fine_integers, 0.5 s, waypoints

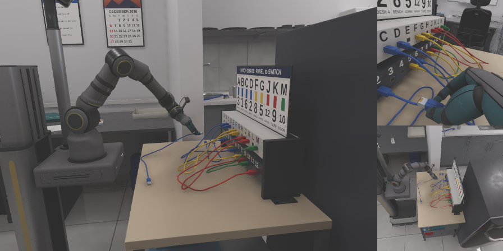R 520 77 102, 62 0 -78, 0 -100 0, 3, tips 13 29 104, 13 51 105, 6 38 53. Base. Camera 366 -1004 394, 10 97 -23, 99 -11 -3
51962,7717,10163,-29646,16,-10328,261,1334,2893,10429,1313,5055,10539,573,3772,5287,0,0,0

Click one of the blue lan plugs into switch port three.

52311,7586,10196,-29599,-51,-10412,0,1431,3480,10232,1441,4341,10330,573,3771,5387,5,18,-1
